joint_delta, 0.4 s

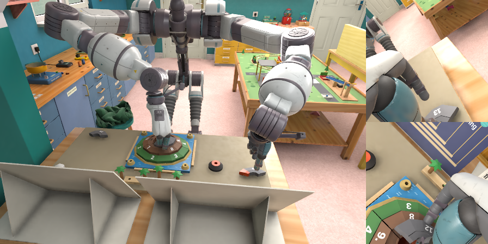R joints 131 27 -115 104 77 -61 69, 690 15 97, -32 -9 -94, 92 21 -33, 13, tips 22 34 153, 24 80 154, 9 55 79. L joints 119 42 -106 70 112 -106 -152, 741 367 81, 3 0 -100, 100 3 3, 21, tips 22 -29 153, 23 -87 155, 9 -54 93. Torso joints 398. Base. Camera 1430 183 648, -85 -10 -52, -12 99 0

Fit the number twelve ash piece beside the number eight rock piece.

R507497491500504507501487t501512497i502488497m500499501 L501500500499500499500500t500501500i500500500m499500500 T499 B500500500
